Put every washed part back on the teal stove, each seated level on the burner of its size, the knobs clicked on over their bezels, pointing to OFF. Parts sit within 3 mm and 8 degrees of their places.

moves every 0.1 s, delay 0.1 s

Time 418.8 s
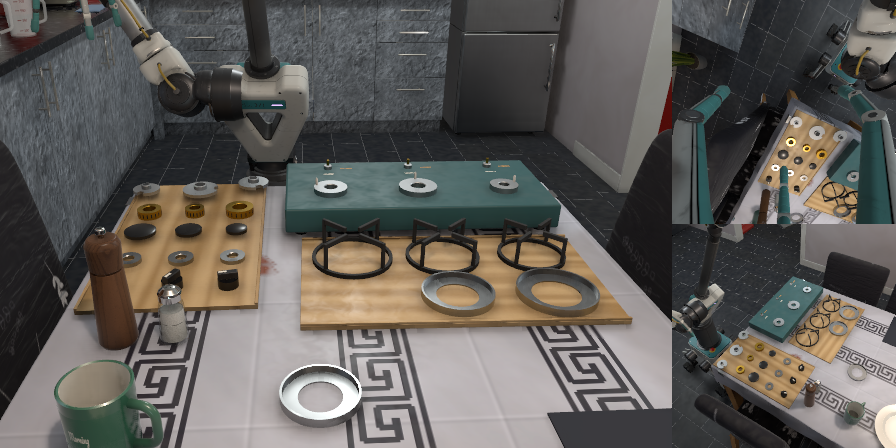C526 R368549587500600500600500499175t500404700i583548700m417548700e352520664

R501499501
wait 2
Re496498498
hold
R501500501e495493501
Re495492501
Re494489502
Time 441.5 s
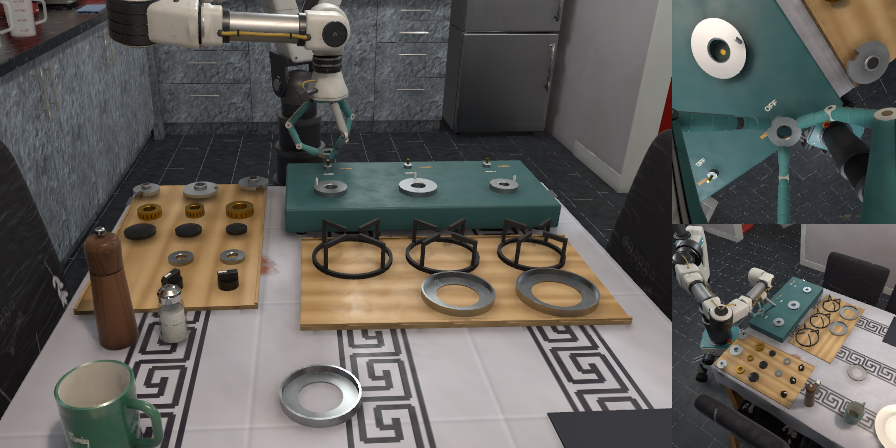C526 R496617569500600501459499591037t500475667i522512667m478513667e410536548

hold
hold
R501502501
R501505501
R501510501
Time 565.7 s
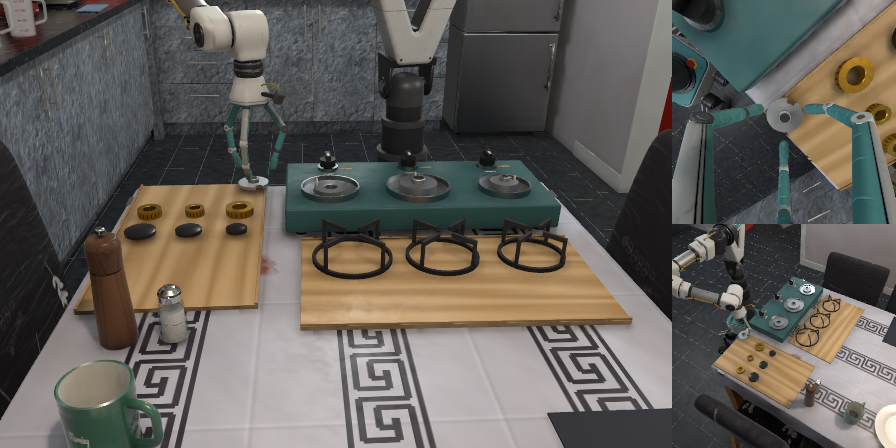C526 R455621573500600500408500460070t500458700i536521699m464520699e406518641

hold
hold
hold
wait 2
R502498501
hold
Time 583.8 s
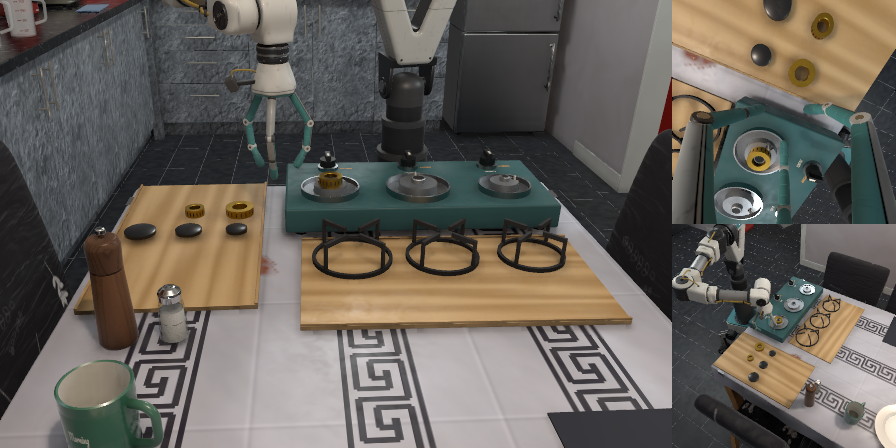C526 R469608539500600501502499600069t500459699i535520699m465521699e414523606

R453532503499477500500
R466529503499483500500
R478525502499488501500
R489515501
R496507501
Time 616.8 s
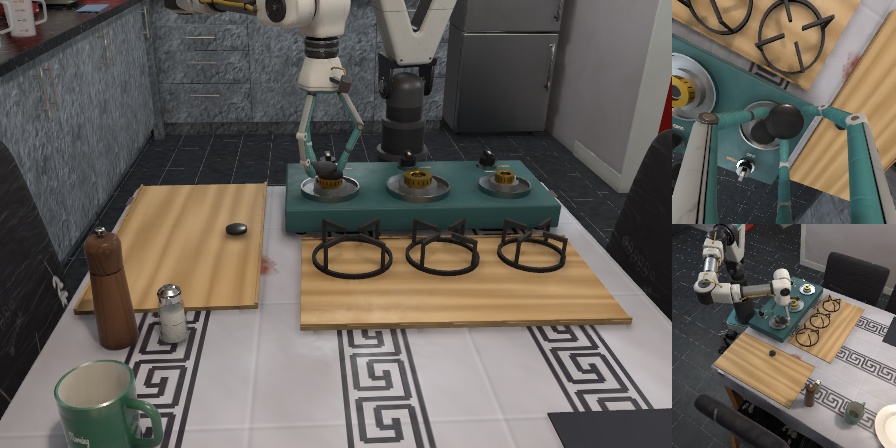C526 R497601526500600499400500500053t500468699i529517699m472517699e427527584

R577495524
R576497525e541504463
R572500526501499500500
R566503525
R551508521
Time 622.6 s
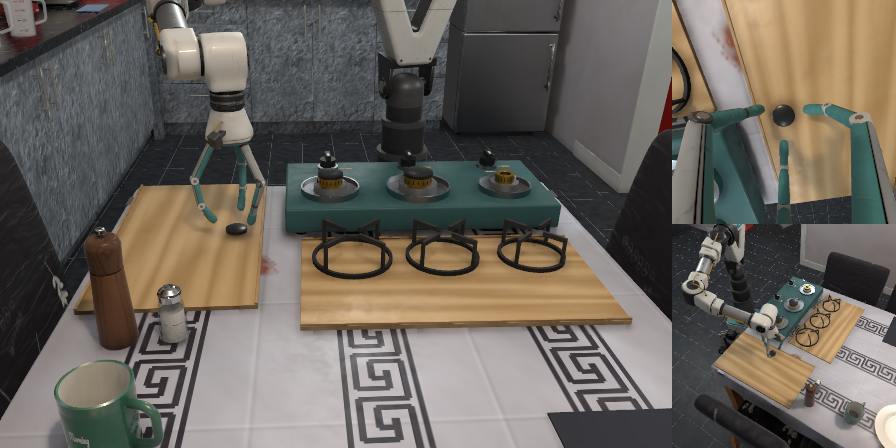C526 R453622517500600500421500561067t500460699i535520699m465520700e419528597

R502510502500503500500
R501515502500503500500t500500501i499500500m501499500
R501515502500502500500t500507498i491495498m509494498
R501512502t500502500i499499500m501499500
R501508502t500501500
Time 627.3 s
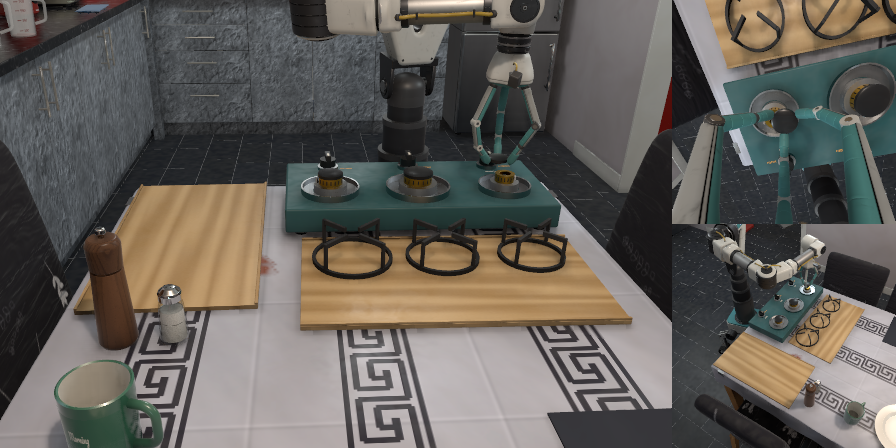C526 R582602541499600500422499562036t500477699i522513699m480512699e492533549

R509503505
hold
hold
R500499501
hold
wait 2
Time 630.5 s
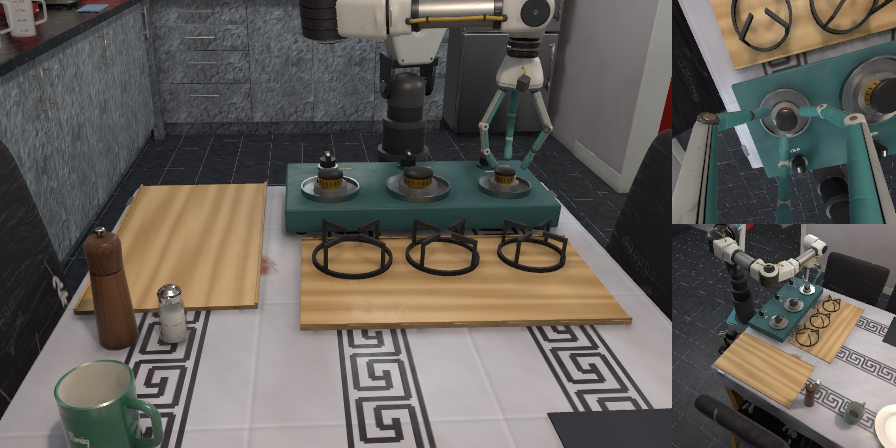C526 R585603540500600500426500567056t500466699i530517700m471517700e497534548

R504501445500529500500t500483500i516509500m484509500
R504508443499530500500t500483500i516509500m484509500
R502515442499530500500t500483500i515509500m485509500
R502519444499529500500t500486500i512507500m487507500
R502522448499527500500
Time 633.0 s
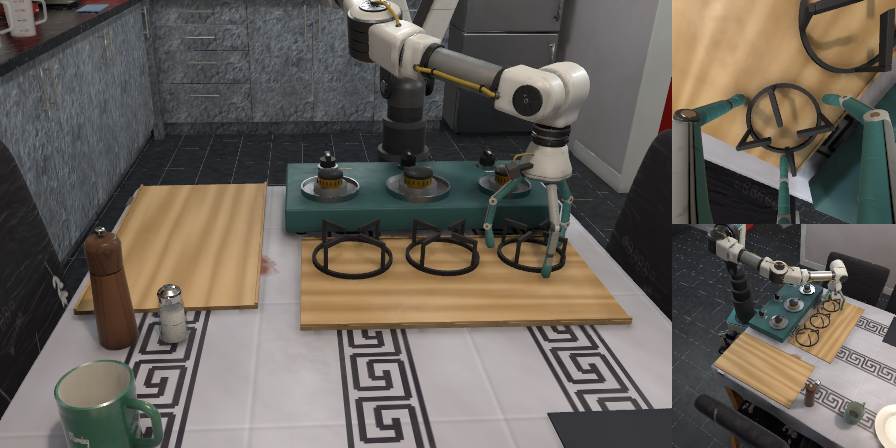C526 R588630496500600500494500600131t500428700i562536700m438536700e518544551

Rt500501500i499499500m501499500
Rt500504500i497498500m503498500
hold
Rt500504500i496498500m504498500
Rt500504500i496498500m504498500
Rt500504500i496498500m504497500
Rt500504500i495497500m504497500
Rt500504500i495497500m505497500
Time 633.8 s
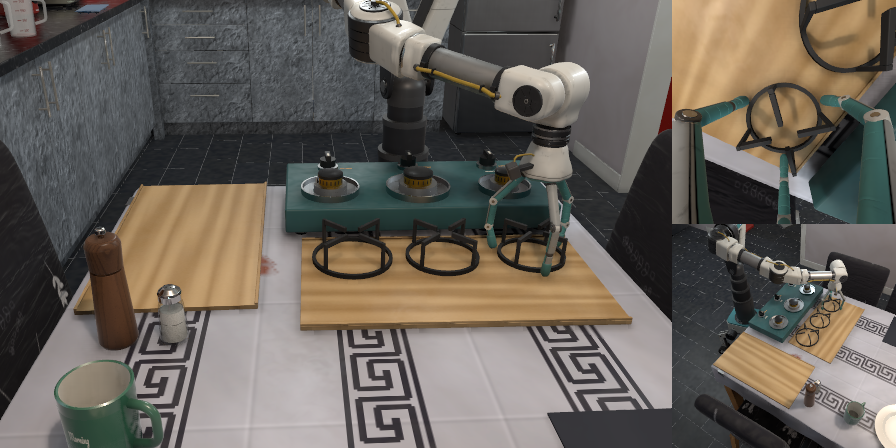C526 R588630496500600500494500600121t500435700i558534699m441534699e519544551

Rt500504500i495497500m505497500
Rt500499500i495497501m505497501
Rt500499500i499499501m505497501
hold
Ri499500500m501500500
Rt500509500i488494500m511494500
Rt500518499i477488499m522488499
Rt500523499i470483498m530483498
R500499502
R500491503i471482498
R500481504m529483498
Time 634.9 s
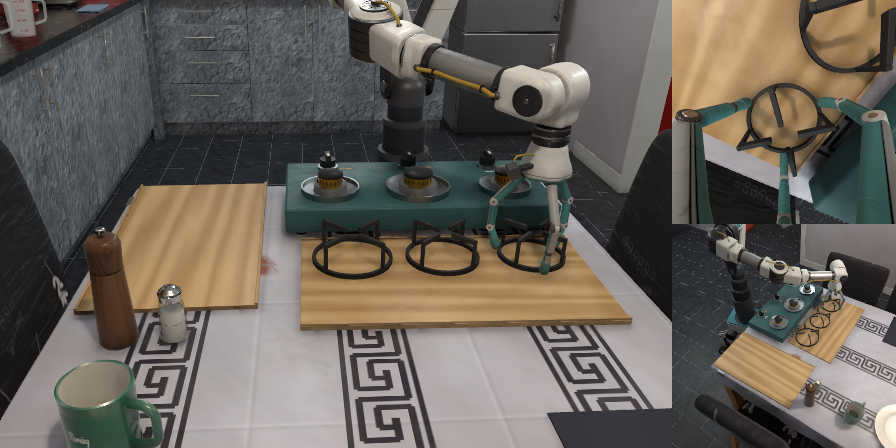C526 R588630496500600500494500600111t500439699i554532699m446531699e519544551

R500465509
R500453517
R499446531
R498447544
R498453556501499500500
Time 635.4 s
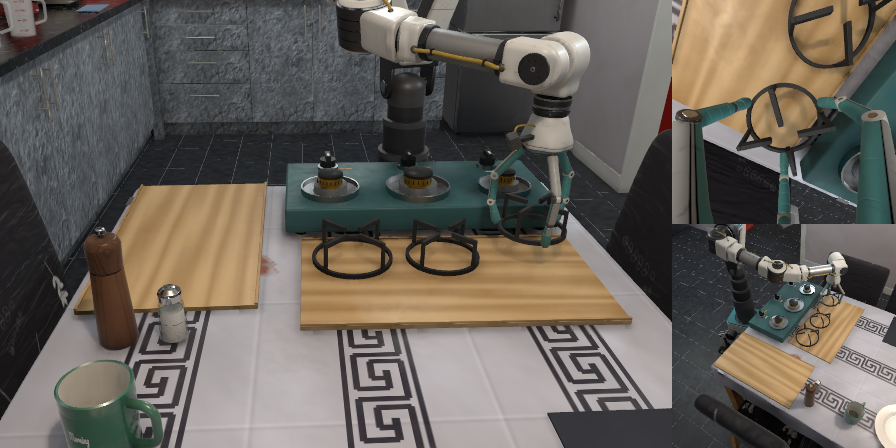C526 R587617501500600500494500600111t500439699i554532699m447531699e512538549

R497462563
R497474569
R497486571
R497499566501499501500
R498511556e489508502
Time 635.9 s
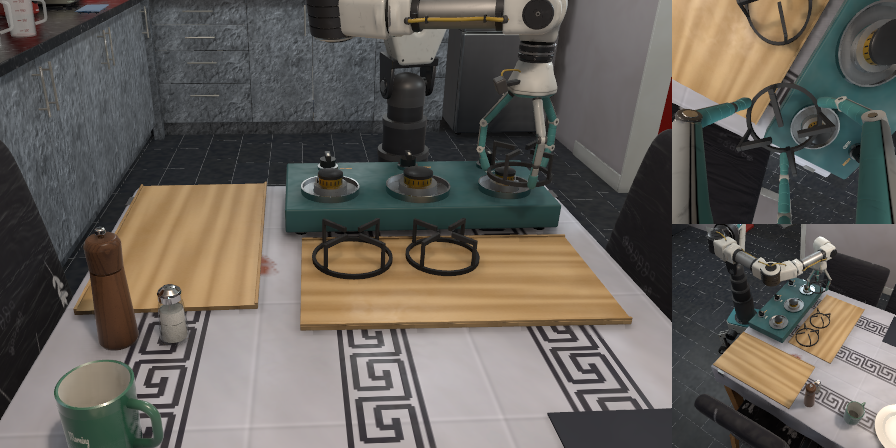C526 R586602527500600499493501600111t500439699i554532699m447531699e499534548

R499519539
R500521523
R500515511
hold
hold
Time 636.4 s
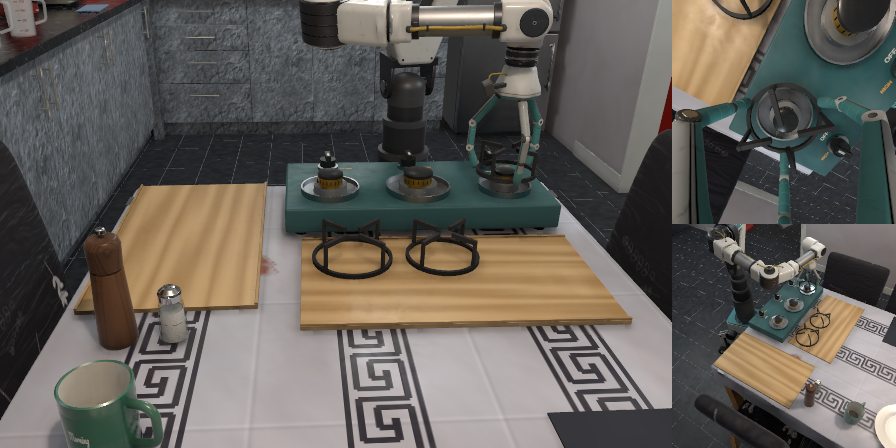C526 R585609542500600500492500600111t500439699i554532699m447531699e497538549

hold
hold
R501501501
R501505501
R501509501
R501512501
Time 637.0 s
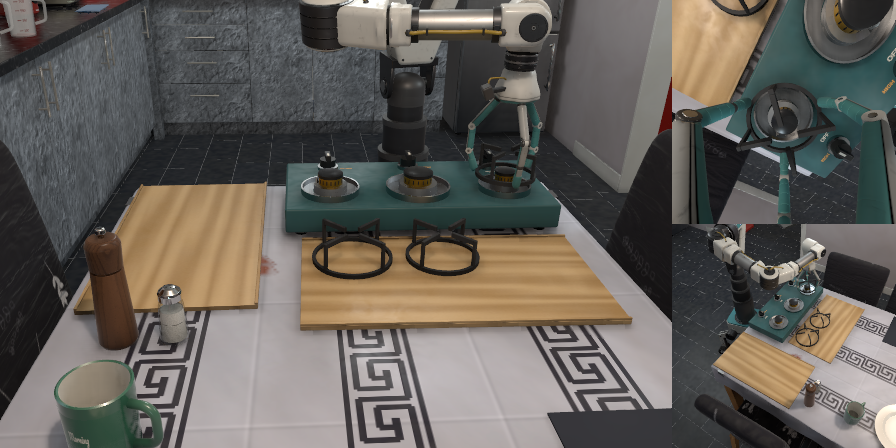C526 R585610543500600500492500600111t500439699i554532699m447531699e497538549

R501513501
R501513501
R501510501
R501506501
R501502501
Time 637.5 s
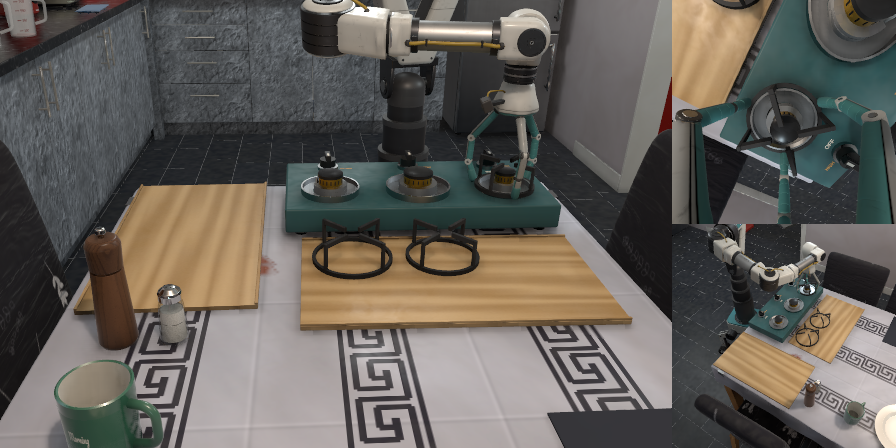C526 R585616543499600500492500600111t500439699i554532699m447531699e497541550

R500500502
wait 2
R500501501t500516500i478487499m521487499
Rt500505500i493496500m507496500
Rt500499500i501500500m500501500
R501498501t500499500i501501500m499501500
R500489500t500498500i502501500m499501500
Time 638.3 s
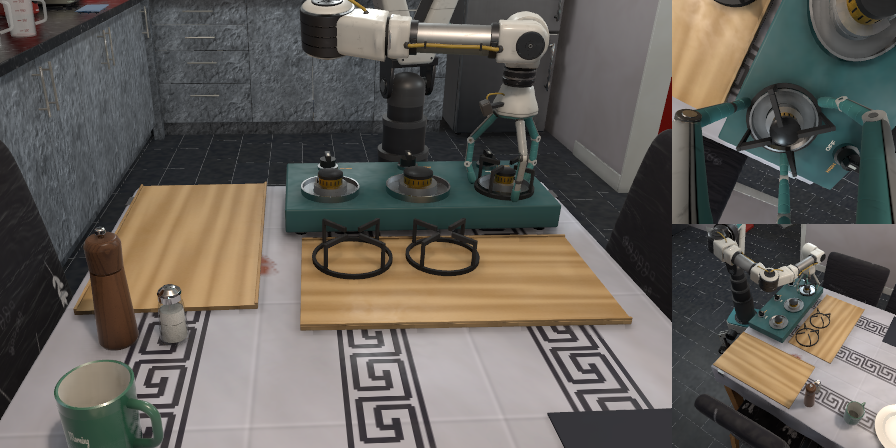C526 R585617543500600501492499600114t500437699i555532699m446532699e497542550

R500476498t500498500i502501500m498501500
R497460488t500494500i504502500m496502500
R492451477500501500500t500490500i509505500m491505500
R483454459t500488500i510506500m490506500
R475464445500501500500i507504500
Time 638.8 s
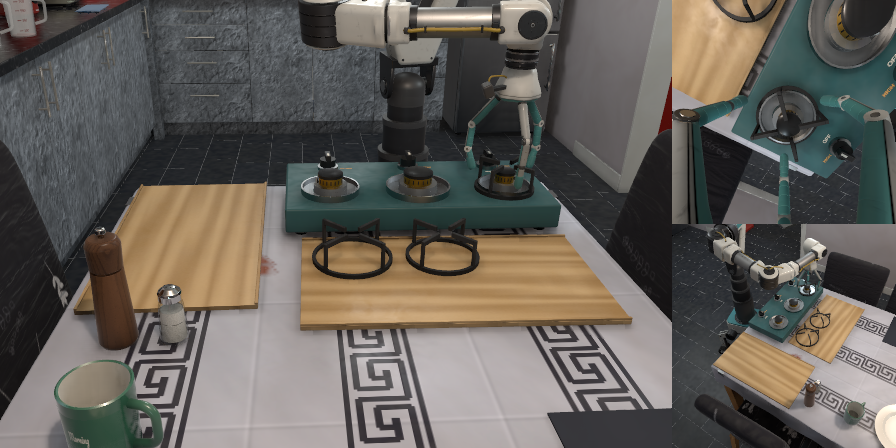C526 R584606539500600500493500600127t500430699i560535699m440535699e496536549

R466482436500501500500
R458497434m499500500
R451511437499502500500
R447520442
R446528450
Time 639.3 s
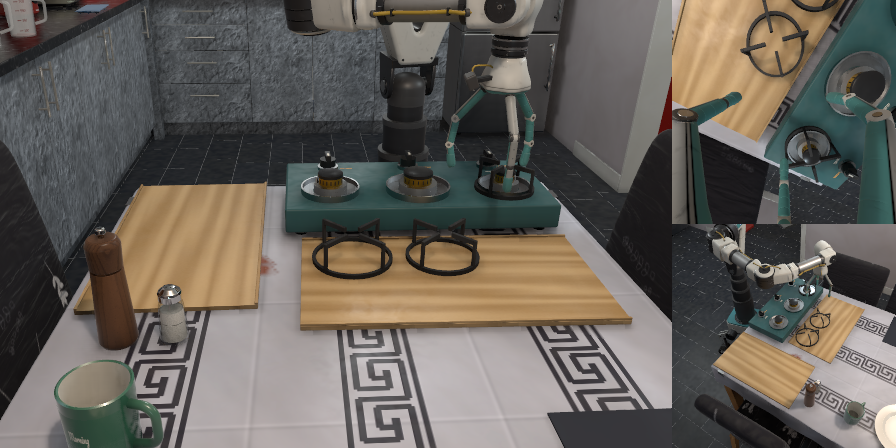C526 R569599513500600501494499600143t500422699i567539699m433539699e488531549

R448532458499501500500
R458531471
R471527482
R485516492
hold
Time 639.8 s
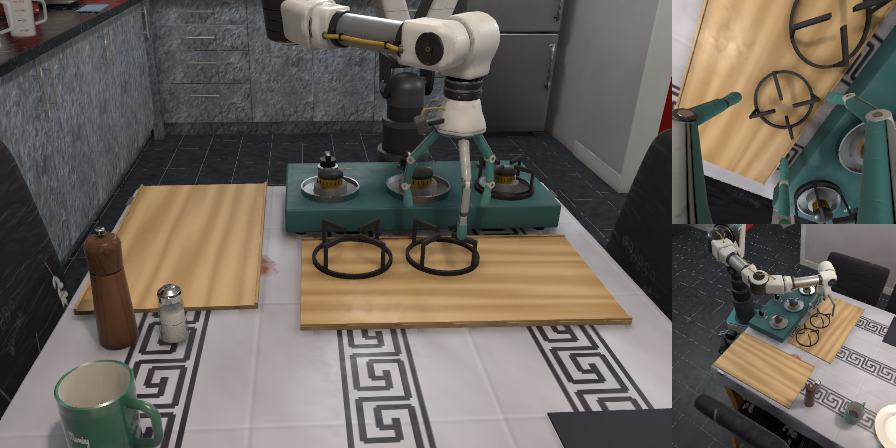C526 R549612495500600501496499600143t500422699i567539699m433539699e480536551

hold
R501499501
hold
hold
R501507501
R501516502
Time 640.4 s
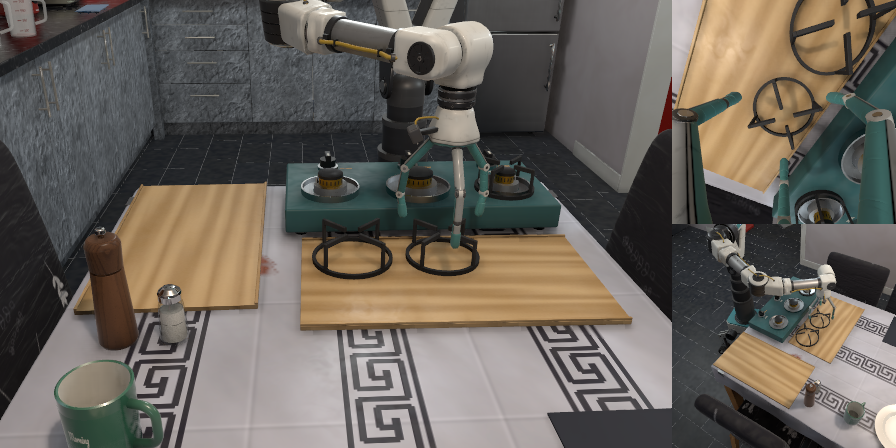C526 R548615494500600500496500600143t500422699i567539699m433539699e479537552

R500525502
R500529501
R500529501
R501525501
R501519502
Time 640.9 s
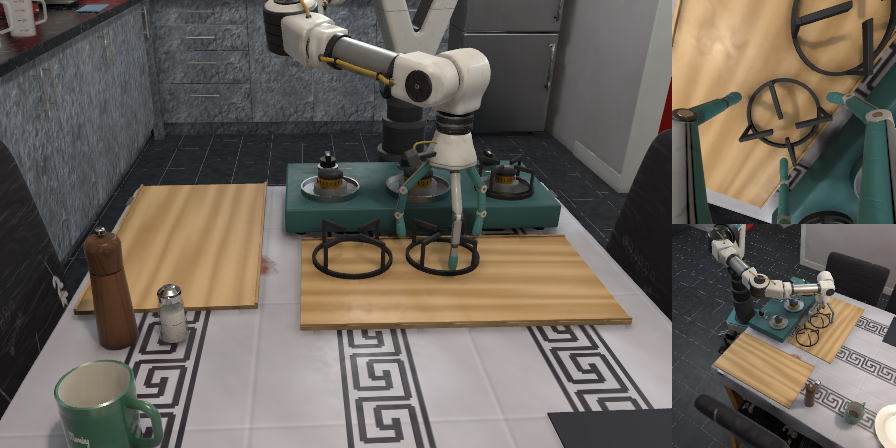C526 R548626494500600500496500600143t500422699i567539699m433539699e480541552

R501513501
hold
hold
R500500502
Ri500499500
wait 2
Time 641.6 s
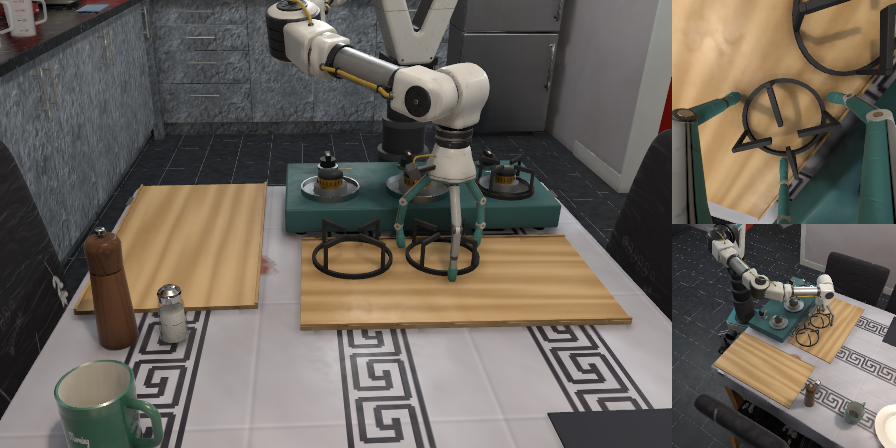C526 R548630494500600500496500600143t500422699i567539699m433538699e481544553

Rt500506500i495497500m505497500
hold
R500500501t500506500i494497500m506497500
Rt500506501i494497501m506497501
Rt500506501i494496501m506497501
Rt500506501i494496501m506497501
Rt500499500m505497500
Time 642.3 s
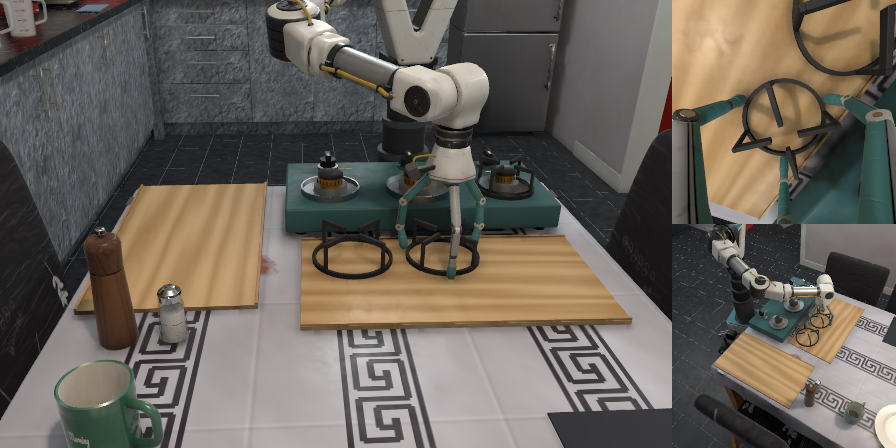C526 R548630494500600500496500600128t500431700i562536699m439535699e481544553

Rt500499500i499499500
Rt500505500i492496501m506496501
Rt500515500i481490501m517491501
Rt500524500i470483500m527484500
Rt500523500i469482500m530482500
R500496502
R499489502
R497476505i471482499m529483499
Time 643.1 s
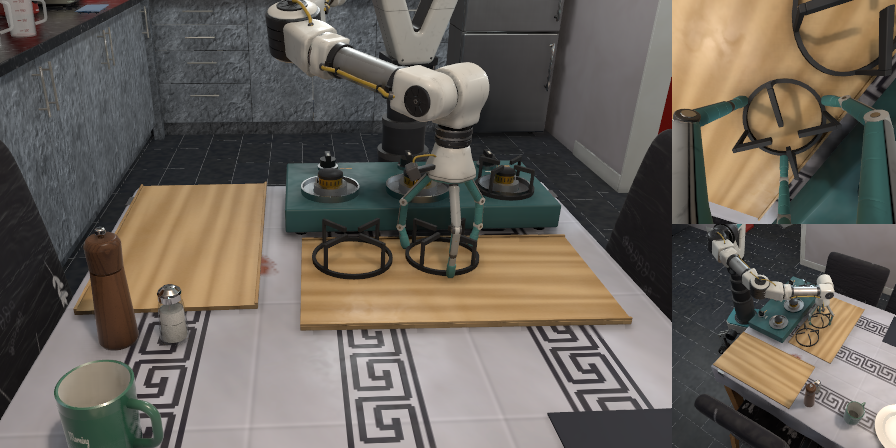C526 R548630494500600501496499600123t500433699i559535699m441534700e481544553

R493462508
R485453515
R476450523
R467453531
R461458537
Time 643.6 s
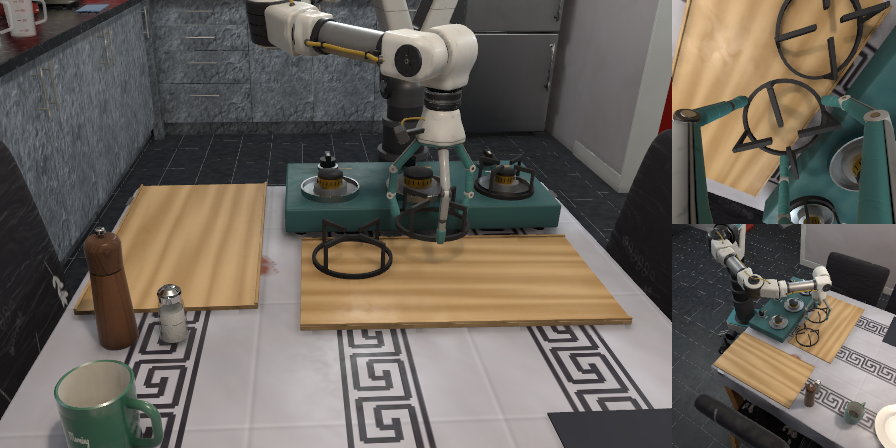C526 R542614499500600499496501600123t500433699i559535699m441534700e473538554

R456465541
R453472543
R451479545e447489532
R450485546501499501500e446488537
R450491547
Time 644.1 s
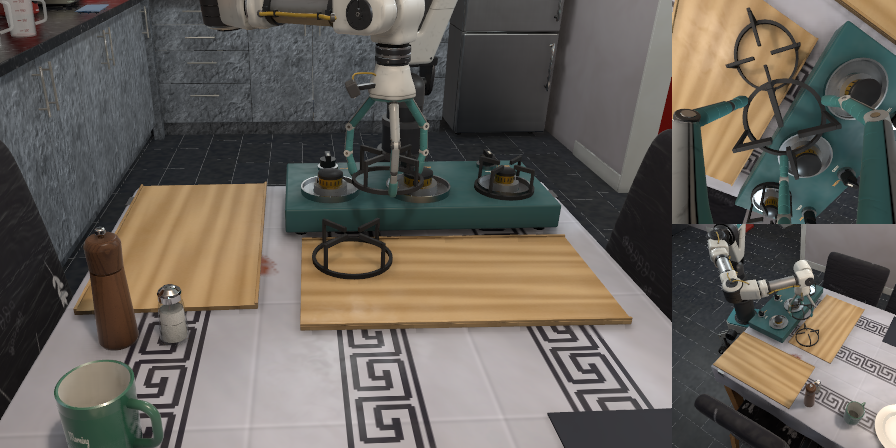C526 R522602517500600499496501600123t500433699i559535699m441534700e449532564

R450498547i472481499
R454506544
R460514538
R470519529
R481521518
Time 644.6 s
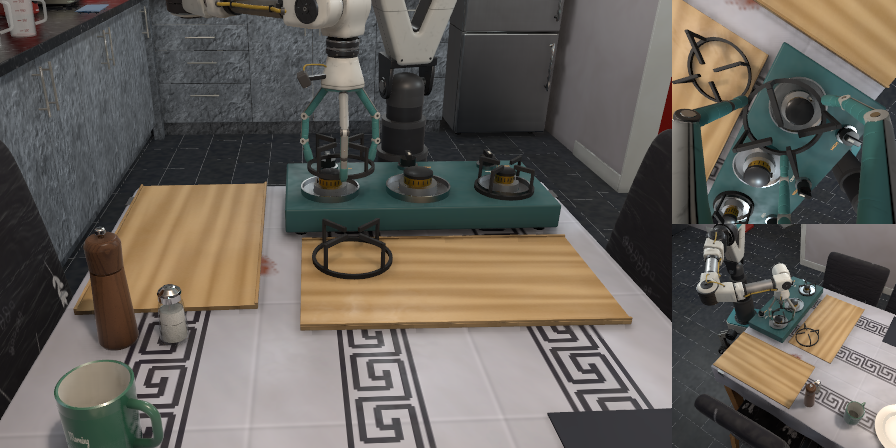C526 R501604535500600499495501600123t500433699i560535699m442534700e429528582

R491516510501499500500
R497509505
hold
hold
hold
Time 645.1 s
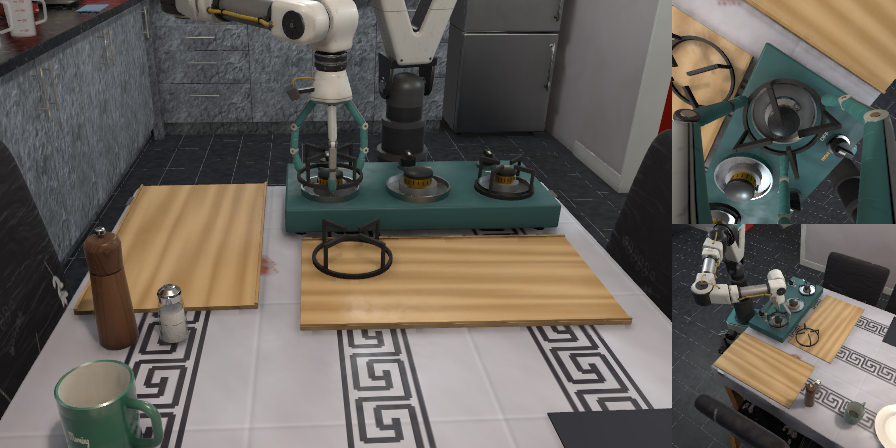C526 R498610538500600500494500600123t500433699i560535699m442534700e425529588

R501501501500501500500
R502505500
R502509500
R501512501m528482499
R501512501
R501512501
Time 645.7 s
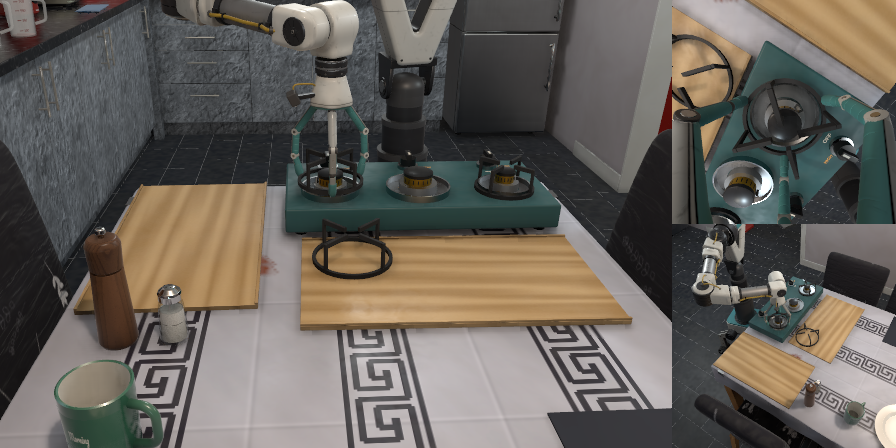C526 R498613538500600500495500600123t500433699i560535699m442534700e425530587

R501509501
R501506501
hold
R501500502
hold
